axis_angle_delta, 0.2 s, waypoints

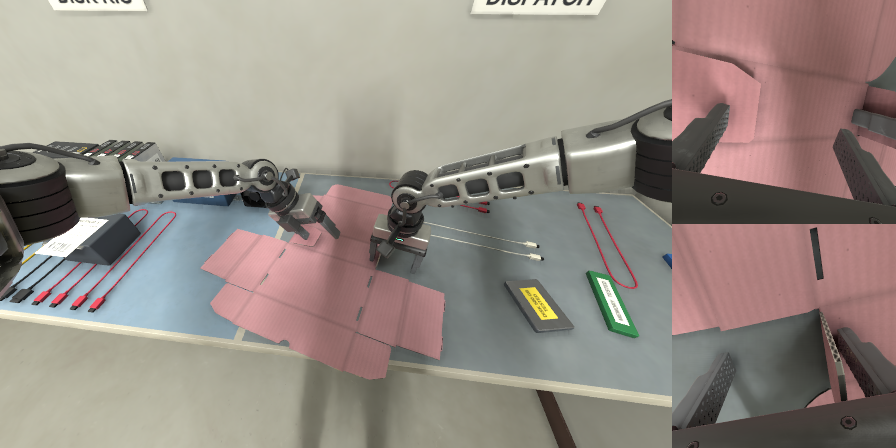R 463 -138 15, 1 0 -100, 36 93 0, 88. L 524 41 47, 6 -52 -85, -38 -80 46, 90. Base. Head 0 45. Camera 119 0 482, 71 0 -70, 0 -100 0

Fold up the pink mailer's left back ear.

right position: 0.0 0.0 -1.2; rotation: -0.89 0.44 -0.08 1.8; gripper: 9.0
left position: 1.0 2.0 1.9; rotation: -0.53 0.83 0.17 0.3
base: 0.0 0.0 0.0
